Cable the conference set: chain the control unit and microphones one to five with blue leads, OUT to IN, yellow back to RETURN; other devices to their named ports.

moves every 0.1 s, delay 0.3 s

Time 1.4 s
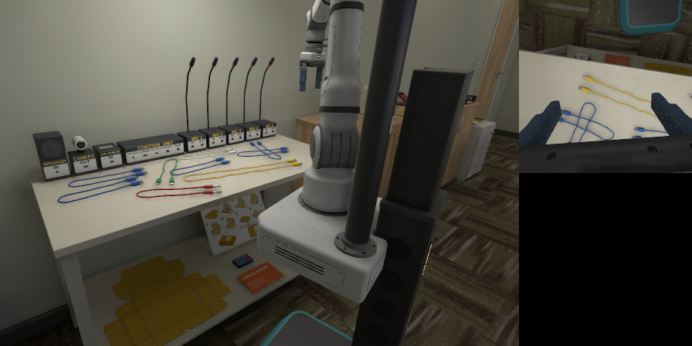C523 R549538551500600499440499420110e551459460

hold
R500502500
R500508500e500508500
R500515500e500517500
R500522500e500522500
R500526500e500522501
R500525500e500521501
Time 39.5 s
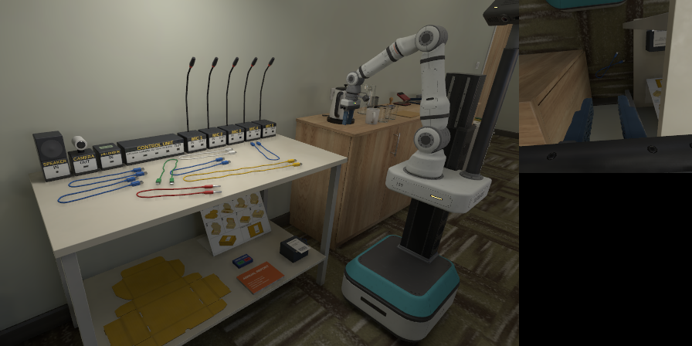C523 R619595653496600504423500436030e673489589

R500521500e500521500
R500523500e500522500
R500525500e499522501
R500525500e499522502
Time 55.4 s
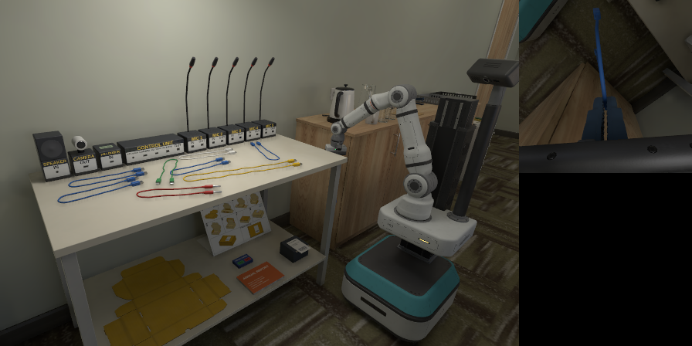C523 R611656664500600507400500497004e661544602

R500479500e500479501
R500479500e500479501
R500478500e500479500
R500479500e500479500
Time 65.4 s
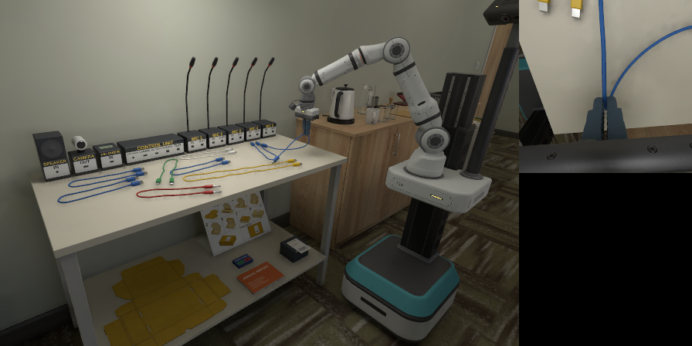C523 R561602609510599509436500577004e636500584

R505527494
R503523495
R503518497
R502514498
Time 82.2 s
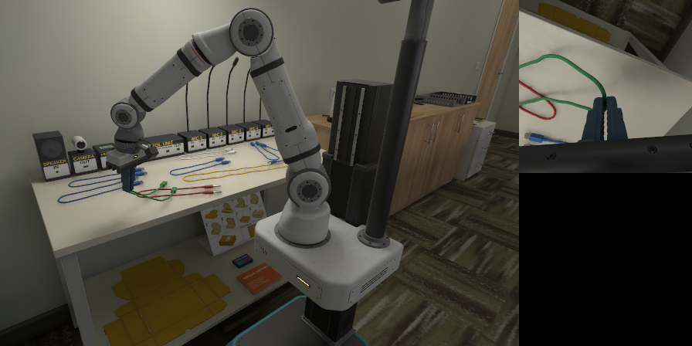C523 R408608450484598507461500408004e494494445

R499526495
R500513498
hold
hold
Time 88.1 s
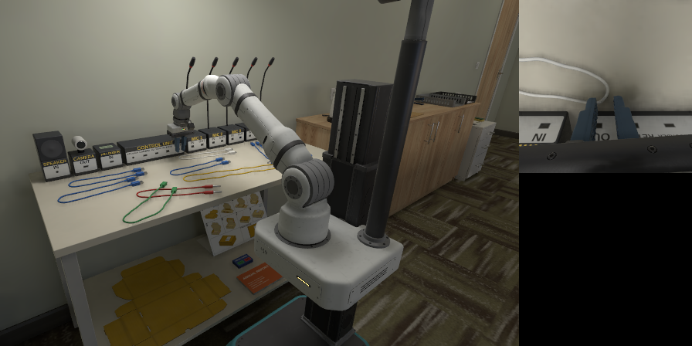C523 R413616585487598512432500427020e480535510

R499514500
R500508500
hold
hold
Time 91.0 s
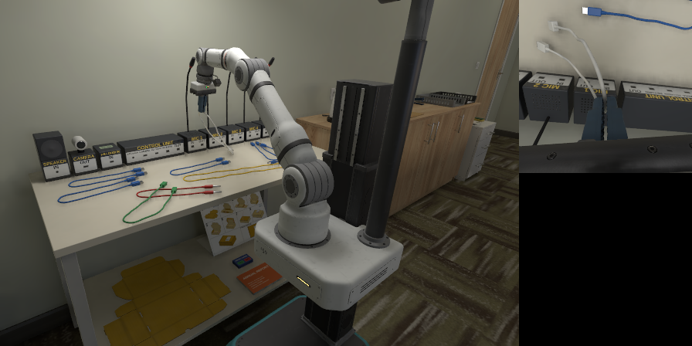C523 R441568596486598511438500421004e497521510

R539477512502500501500
R540477512503500501500
R539476511504500501500
R533471507506500502500
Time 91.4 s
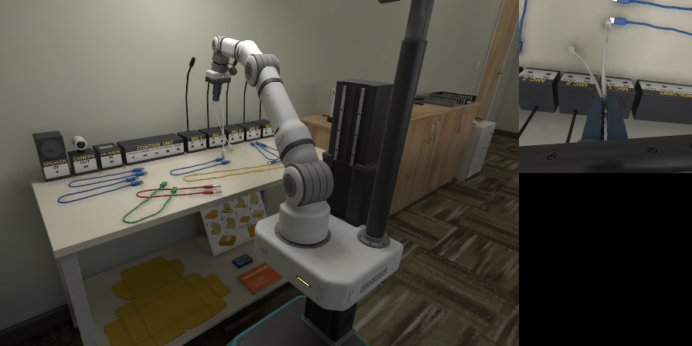C523 R457557602484598514438501421004e505517511

R526467503507500503500
R514468498506500503500
R504476497505500502500
R499488498
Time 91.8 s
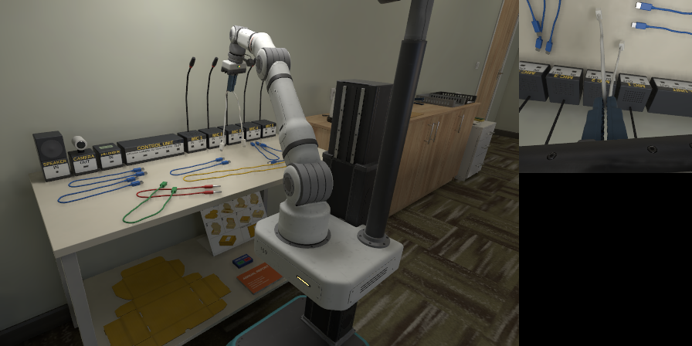C523 R471545606481596521438505421004e513511508

hold
R500500500
hold
hold
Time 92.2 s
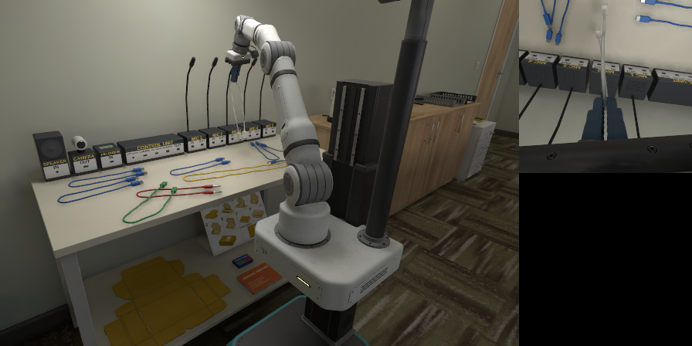C523 R472538605479594526438507422004e515508505

hold
hold
hold
hold
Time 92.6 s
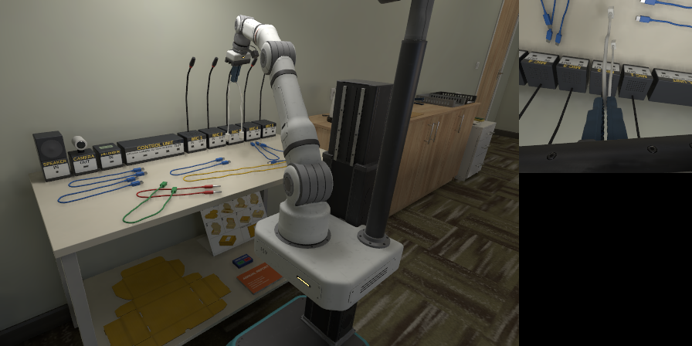C523 R472538605479594526438507422004e515508505

hold
hold
hold
hold
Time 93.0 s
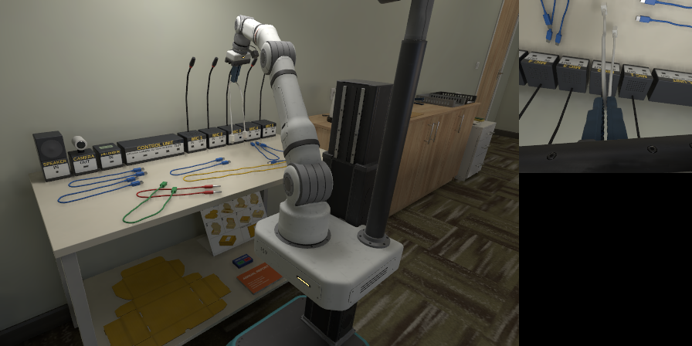C523 R472538605479594526438507422004e515508505

hold
hold
hold
hold
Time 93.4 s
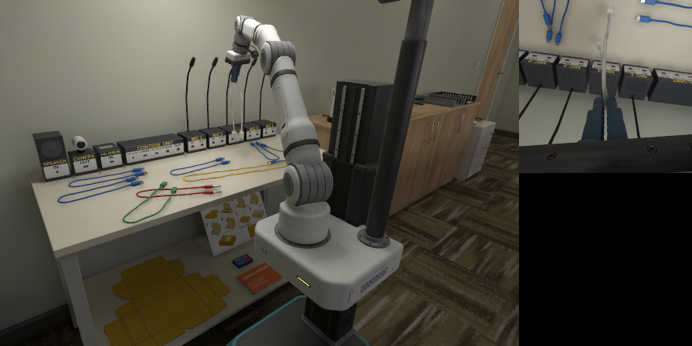C523 R472539605479594526438507422004e515508505

hold
hold
hold
hold
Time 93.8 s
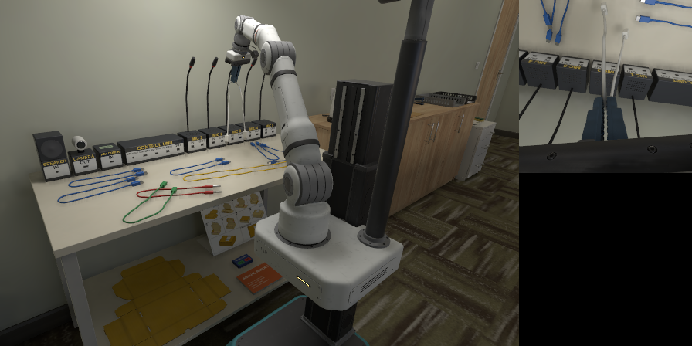C523 R472539605479594525438507422004e515508505

hold
hold
hold
hold
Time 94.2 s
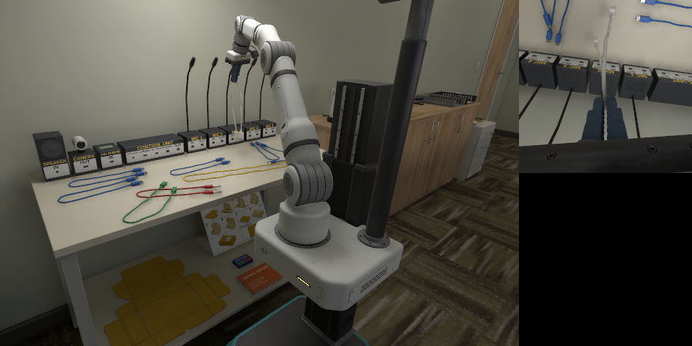C523 R472539605479594526438507422004e515508505

hold
hold
hold
hold
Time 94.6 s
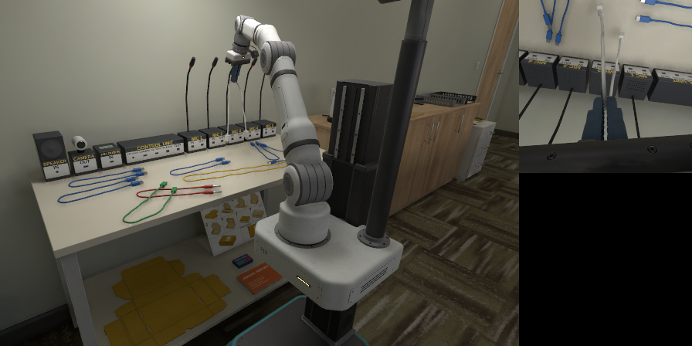C523 R472539605479594525438507422004e515508505

hold
hold
R498499498
R496499495
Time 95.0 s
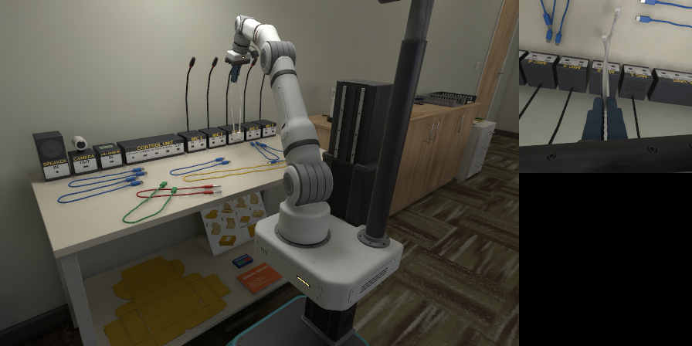C523 R472539605479594526438507422004e515508505

R492500491499499500500
R489500487499498499500
R485500483499498499500
R482499479498498499500
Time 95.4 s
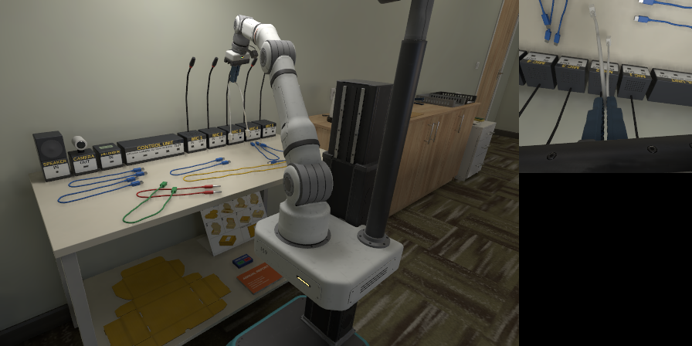C523 R470539602479595525439507421004e514507504

R478499474497497498500
R475500471497496498500
R470500466497496498500
R467499462496495498500
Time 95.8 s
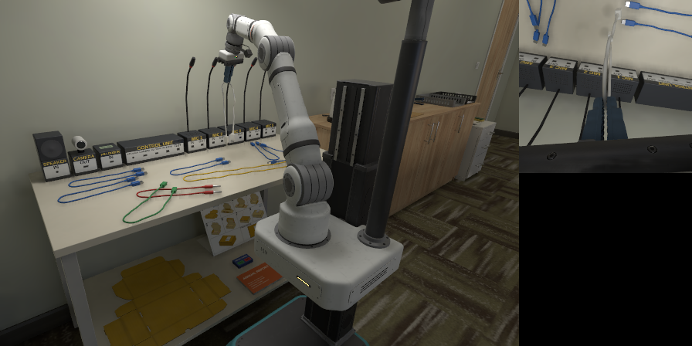C523 R462539592480596521442506419004e512504498

R465500460496495498500
R464500458496495498500
R464500457496494498500
R463500457496494498500
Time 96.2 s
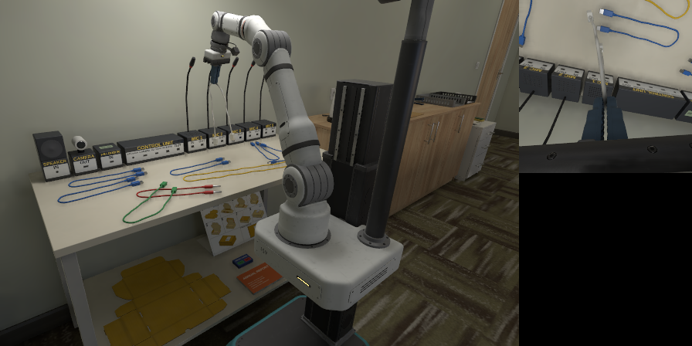C523 R450539578482597516447504415004e508501491

R463501457497494498500
R464501457497493498500
R464501457498493498500
R464501457498493499500
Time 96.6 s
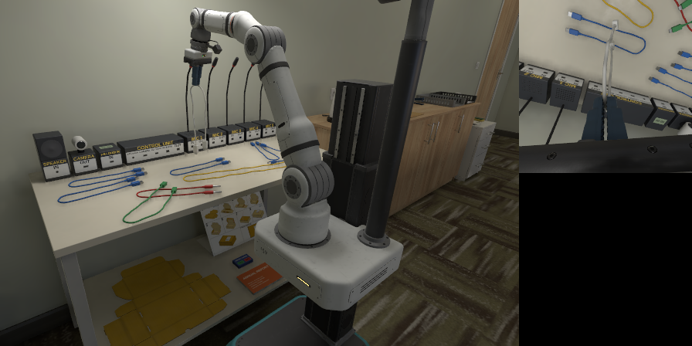C523 R434539559484598510455502411004e503499484

R465501456498492499500
R465501457499491499500
R465502457499491500500
R465504456499491500500
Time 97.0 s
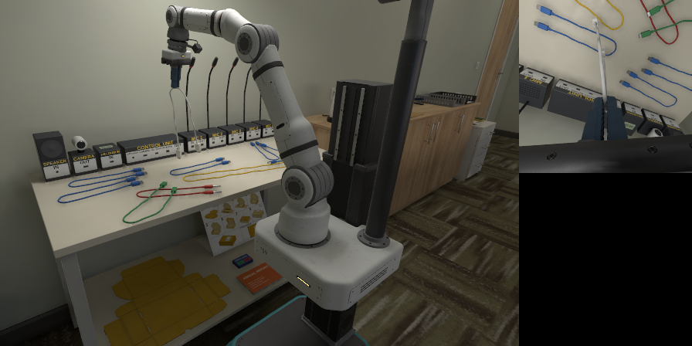C523 R419539540486599506465500406004e498499477

R466506456499492500500
R467509457500493500500
R469511457500493500500
R471513457500494500500
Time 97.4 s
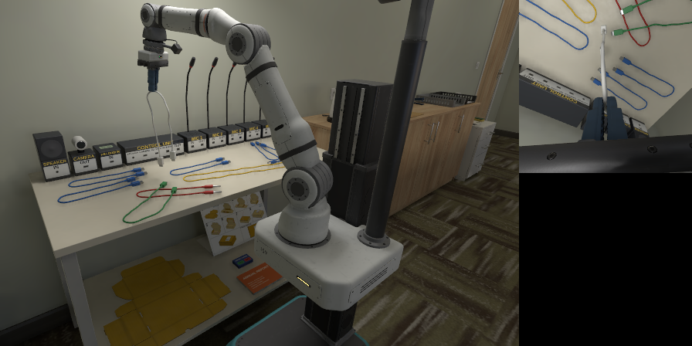C523 R403542518486599503479500402004e491499471

R473515456499495500500
R475517455499496501500
R479519454500497501500
R481520454500498500500
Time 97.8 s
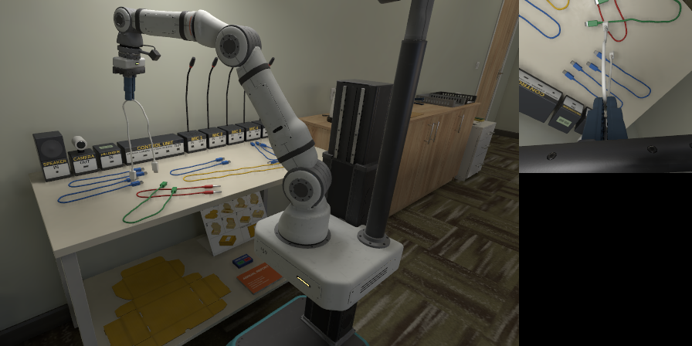C523 R391548499487599502487500401004e486501465

R484521453
R486523453
R489524453
R491525453
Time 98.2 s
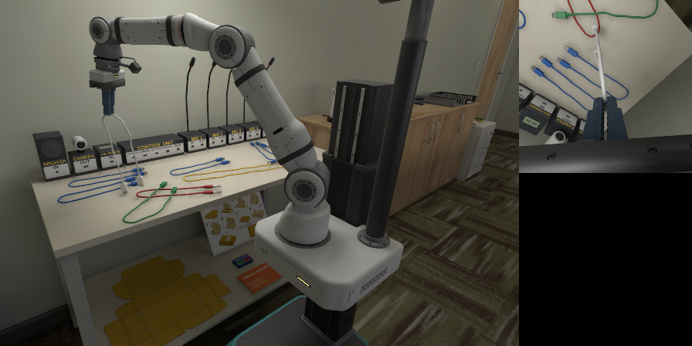C523 R384557478487599502490500401004e483501458

R492526453
R493527453
R494530456
R495534459
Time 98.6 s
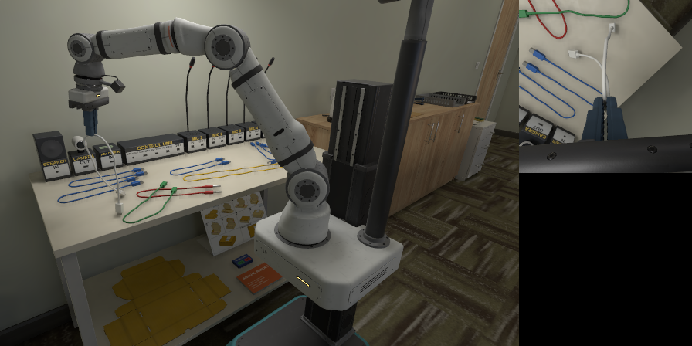C523 R381566460486599502490501401004e481501450

R495537462
R495539465
R496542469
R497544472
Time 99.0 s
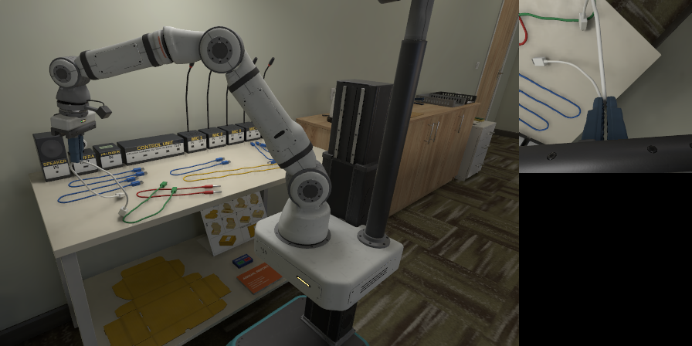C523 R379581442486599502489501401004e478503443

R497544476
R497542480
R498539484
R498535487
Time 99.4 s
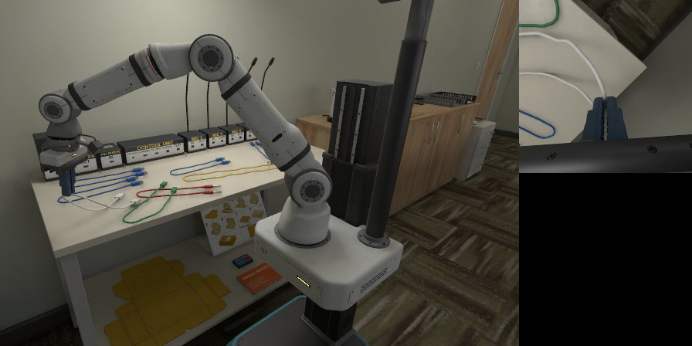C523 R378600430486599502489501401004e472508438

R499530490
R499525493
R500520495
R500515497
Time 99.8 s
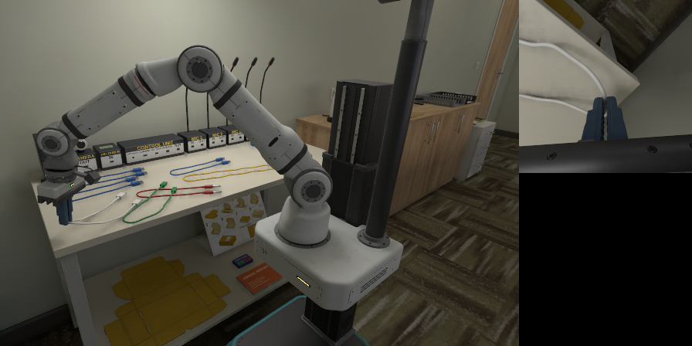C523 R377617424486599502490500401004e467513435

R500510498
R500506499
R500503500
hold
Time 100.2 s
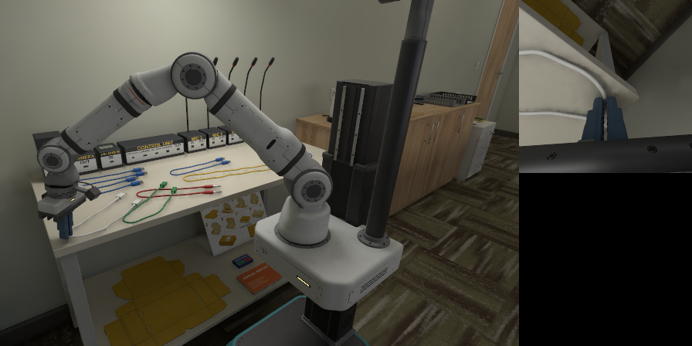C523 R377623422486599502490500401004e464516433

hold
R500499500
hold
hold
R500500500500500500516
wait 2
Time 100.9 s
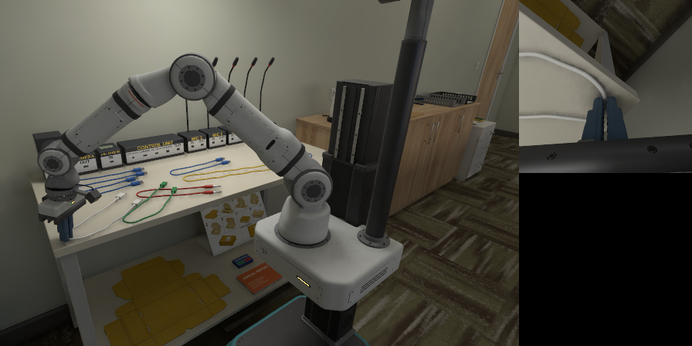C523 R377623422486599502490500401004e464517433

hold
hold
hold
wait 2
R501495500
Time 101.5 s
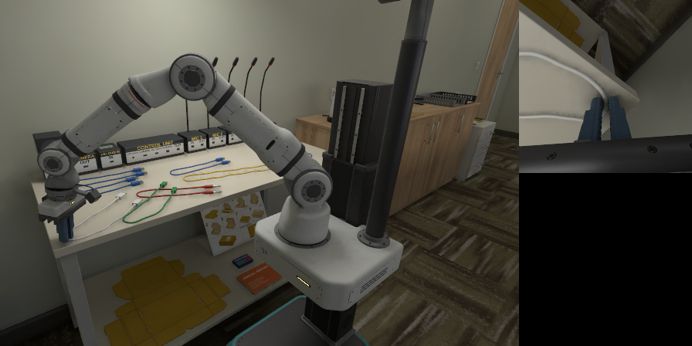C523 R377623422486599502490500401018e464517433

R502487500
R503477500
R504471499
R505472499
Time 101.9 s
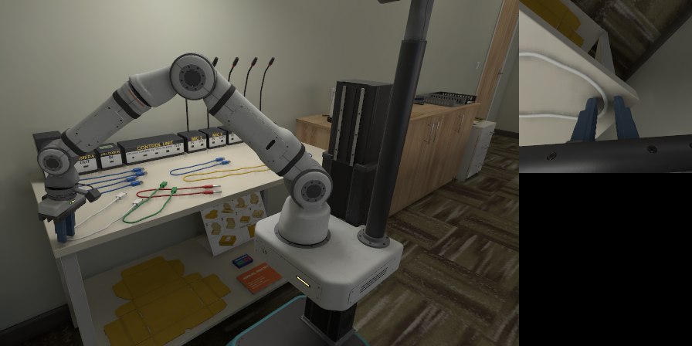C523 R377621422486599502490500401020e465515434

R504478500
R502487500
R501495500
hold
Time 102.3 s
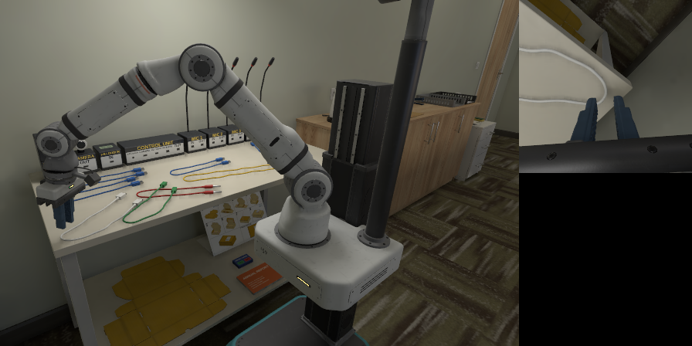C523 R379610422486599502490500401020e470511434

hold
R506499512500505501512
R513499526500510502500
R520499539500516502500
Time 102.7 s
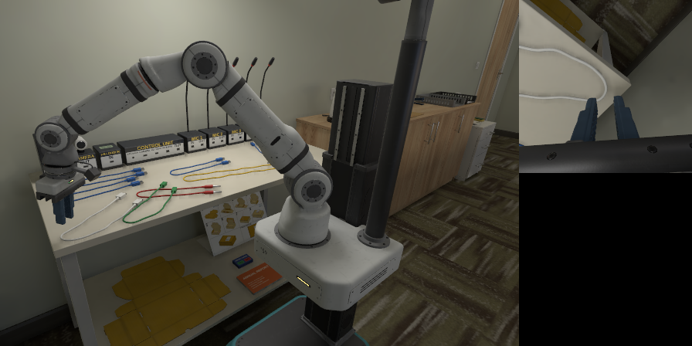C523 R379608422486599502490500401020e470510434

R524500545500519502500
R526500549501521502500
R527499551501521502500
R527500551502521502500
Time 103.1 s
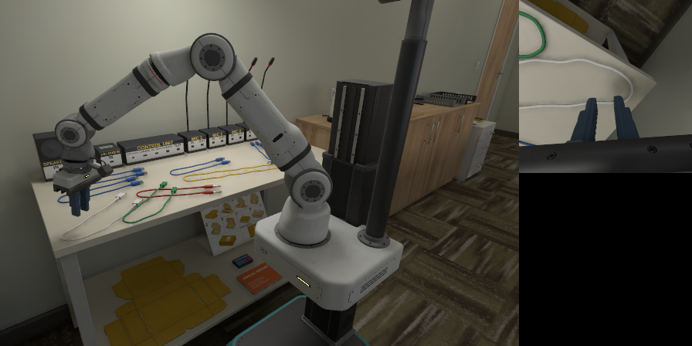C523 R388608440484599506465500406020e477504440

R527500551502522502500
R527499550502522502500
R527499551502521502500
R527500551502521502500
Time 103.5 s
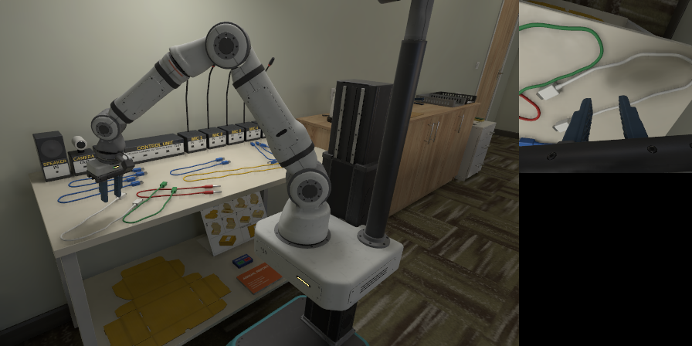C523 R397608459483598512440500420032e485499448

R527500551503522501500
R527499551503522501500
R527500551503521501500
R527500551503521501500
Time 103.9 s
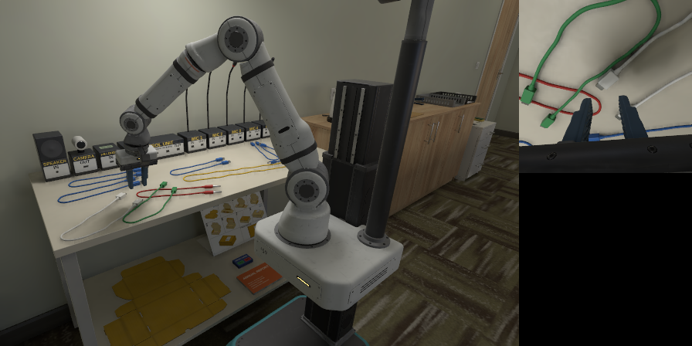C523 R409608481486597520418500443032e491496454

R527499550503522501500
R527499551503522500500
R527499551503521500500
R526500551503521500500
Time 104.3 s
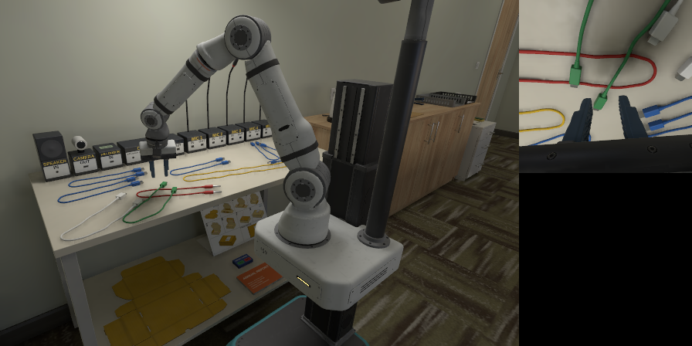C523 R420608503491596527404499472032e494495461

R527500551503522500500
R527500551503522499500
R527499551503521499500
R526499550503521499500
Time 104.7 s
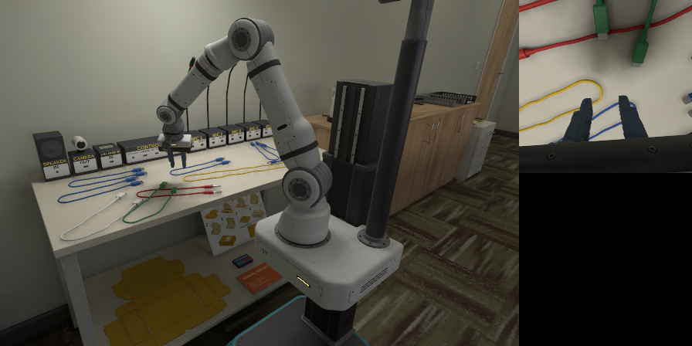C523 R432608529502595532400500508032e495497469

R526500550503521499500
R526500550503521499500
R527499550503521498500
R527499550503521498500
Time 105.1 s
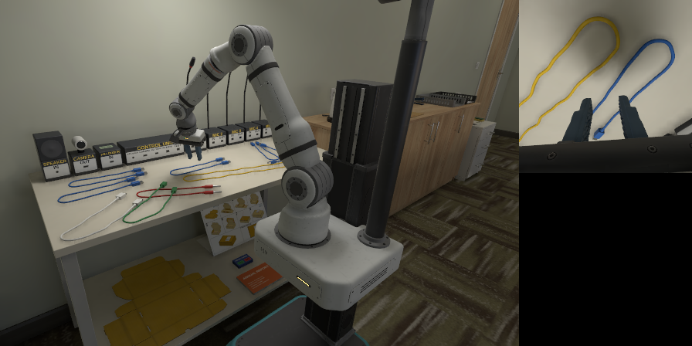C523 R443608551514593533408500539032e494501479

R526501549503521498500
R525505546503520498500
R522511541502517498500
R514517527501511499500
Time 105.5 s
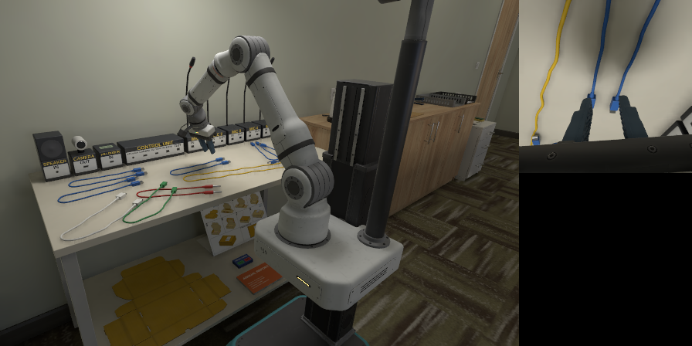C523 R453608570525592531422500563032e493508492

R506520513501505500500
R502513503
R500504501
hold
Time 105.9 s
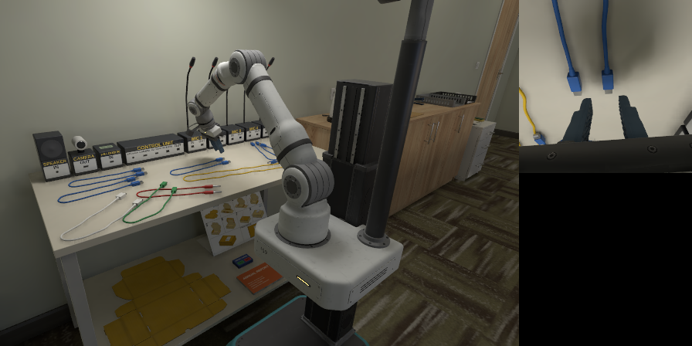C523 R459615582532591527435500576032e491516502

hold
R498508499
R497516499
R498520499500500499500
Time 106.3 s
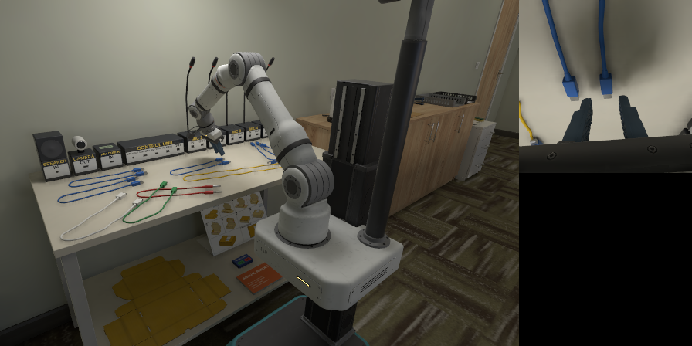C523 R459616583532591528435500576032e491517502

R499516500
R500509500
hold
hold
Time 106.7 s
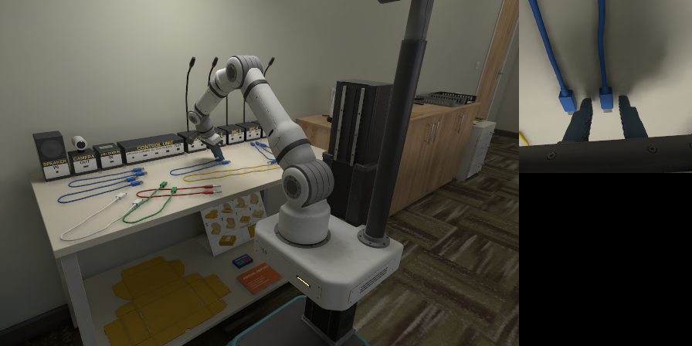C523 R458623582532590528435500576032e489520504

R500500500500500500468
hold
hold
hold
hold
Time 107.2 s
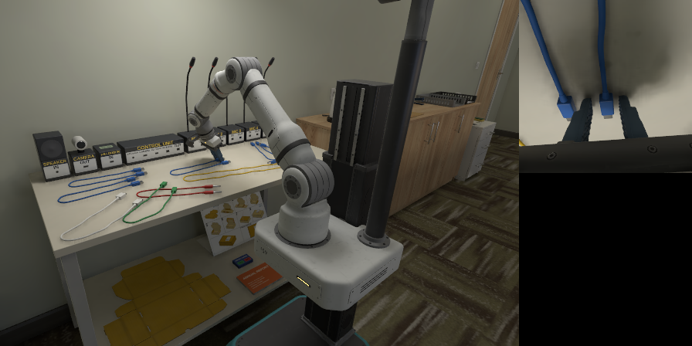C523 R458624582533590528435500576029e489520504

hold
R500498500
R500487500
R498474500500498500500
